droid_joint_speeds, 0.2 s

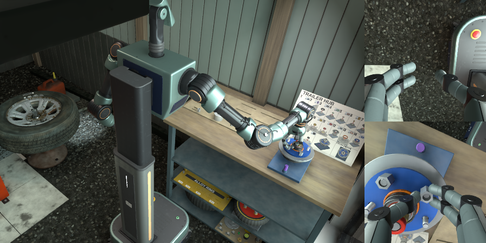R joints 17 54 75 53 -97 -126, 463 -578 986, 2 3 -100, -41 91 2, 11, tips 0 -14 145, 12 13 146, -12 13 147. L joints -32 8 72 0 -41 89, 105 330 594, -2 12 -99, -8 -99 -12, 30, tips 0 24 145, 12 -23 147, -12 -23 147. Torso joints 821. Base. Camera -843 -798 2028, 64 45 -62, 61 -79 6

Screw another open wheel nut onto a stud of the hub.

[0.00, 0.00, 0.00, 0.00, 0.00, 0.00, 1.00, 0.000, 0.000, 0.000, 0.000, -0.005, 0.002, 0.000, -0.008, -0.003, 0.00, 0.00, 0.00, 0.00, 0.00, 0.00, 0.76, 0.000, 0.000, 0.000, 0.000, 0.000, 0.000, 0.000, 0.000, 0.000, 0.000, 0.000, 0.000, 0.00]
